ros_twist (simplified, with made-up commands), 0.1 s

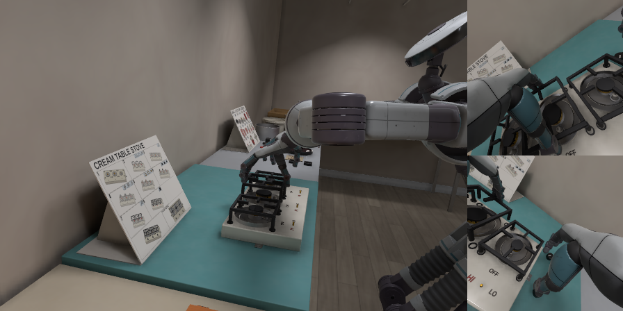R 611 -182 145, 1 1 -100, 99 11 2, 91, tips 21 8 153, 30 100 154, 5 140 149. L 648 76 129, 0 1 -100, -100 0 0, 119, tips 21 22 147, 30 -137 149, 6 -137 151. Base. Camera 480 1355 532, 22 -95 -24, -97 -24 8

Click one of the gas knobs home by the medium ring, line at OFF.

right_twist: {linear: {x: -0.037, y: -0.097, z: -0.025}, angular: {x: -0.05, y: 0.01, z: 0.11}}
right_gripper: {position: 0.079}
right_thumb: {thumb_x: 0.000, thumb_y: 0.032, thumb_z: 0.000}
right_index: {index_x: 0.000, index_y: 0.027, index_z: 0.000}
right_middle: {middle_x: 0.000, middle_y: 0.000, middle_z: 0.000}
left_twist: {linear: {x: 0.000, y: -0.006, z: -0.042}, angular: {x: 0.00, y: 0.00, z: 0.00}}
left_gripper: {position: 0.119}
left_thumb: {thumb_x: 0.000, thumb_y: 0.000, thumb_z: 0.000}
left_index: {index_x: 0.000, index_y: 0.000, index_z: 0.000}
left_middle: {middle_x: 0.000, middle_y: 0.000, middle_z: 0.000}
cmd_vel: {linear: {x: 0.000, y: 0.000}, angular: {z: 0.00}}
